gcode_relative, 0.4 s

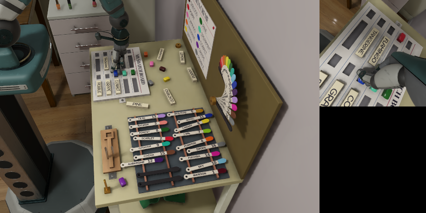R 393 149 828, -5 -60 -80, 6 80 -60, 0, tips 49 51 116, 20 45 120, 5 40 64. Base. Camera 444 -781 1633, 9 66 -75, 99 -12 2

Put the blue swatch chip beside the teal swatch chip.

G91 G1 X0.7 Y-1.0 Z-5.3
